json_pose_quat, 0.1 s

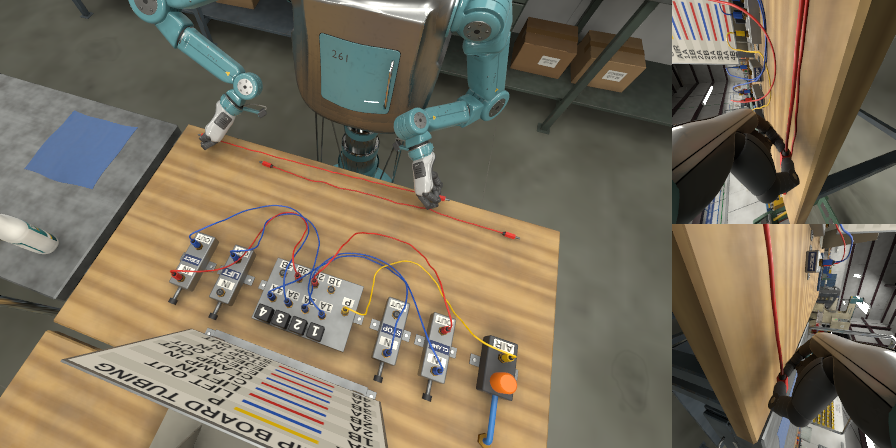R 311 -414 26, 3 -74 -67, 100 4 0, 4, tips 18 33 107, 18 59 108, 6 46 62. L 284 307 25, -3 74 -67, -100 -4 0, 4, tips 18 -33 107, 19 -59 108, 6 -46 62. Base. Camera 788 177 806, -39 -14 -91, -33 94 0
{"right": {"position": [0.311, -0.414, 0.026], "rotation": [0.293, 0.634, 0.658, -0.282], "gripper": 0.004, "thumb": [0.018, 0.033, 0.107], "index": [0.018, 0.059, 0.108], "middle": [0.006, 0.046, 0.062]}, "left": {"position": [0.284, 0.307, 0.025], "rotation": [0.281, -0.658, 0.635, 0.294], "gripper": 0.004, "thumb": [0.018, -0.033, 0.107], "index": [0.019, -0.059, 0.108], "middle": [0.006, -0.046, 0.062]}, "base": [0.000, 0.000, 0.000]}

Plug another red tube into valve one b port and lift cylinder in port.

{"right": {"rotation": [0.294, 0.634, 0.657, -0.282], "gripper": 0.000, "thumb": [0.019, 0.045, 0.101], "index": [0.020, 0.048, 0.102]}, "left": {"gripper": 0.000, "thumb": [0.018, -0.045, 0.100], "index": [0.021, -0.048, 0.101]}}
